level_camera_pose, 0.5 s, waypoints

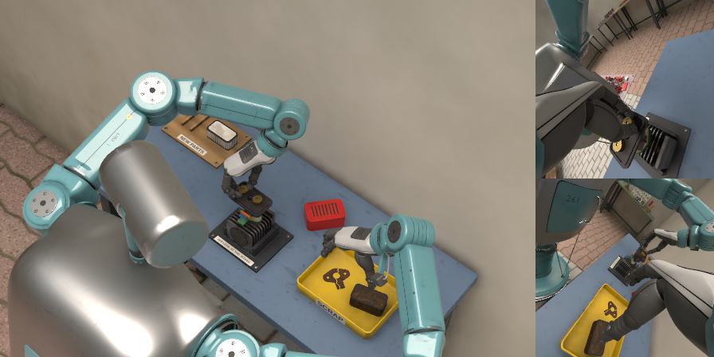R 177 1498 976, -1 100 0, -76 -1 65, 96, tips 15 -11 123, 21 104 124, 4 104 125. L -39 1516 1190, 1 100 -1, 94 -1 33, 11, tips 16 -32 124, 22 -57 125, 4 -59 125. Base. Camera 1680, 1 78 63, 100 -1 0
R544874494499600500424499565096t500500500i500500500m500500500 L490879547501600499594499533011t500500500i500500500m500500500 B500500500

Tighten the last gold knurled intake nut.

L491879548500600500599500485015t500501500i500497500m500498500
